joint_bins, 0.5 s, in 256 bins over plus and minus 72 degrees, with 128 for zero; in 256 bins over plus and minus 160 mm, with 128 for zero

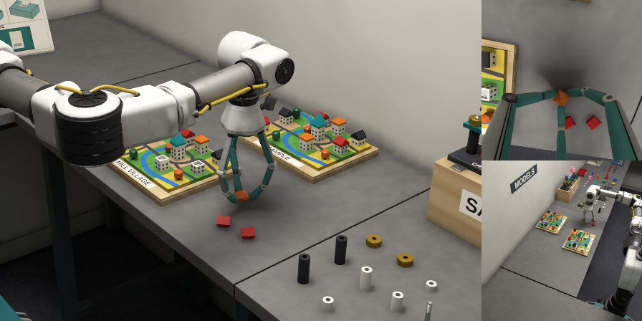R joints 91 89 -83 94 -90 92 -65, 443 -527 33, 0 0 -100, -34 -94 0, 25, tips 0 -18 199, 17 9 200, -18 9 199. Torso joints 278. Base. Camera -401 -1537 833, 56 67 -48, 77 -63 1

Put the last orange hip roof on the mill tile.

130 124 137 155 134 139 137 14 128 128 128 128 128 128 128 128 128 128 128 128 128
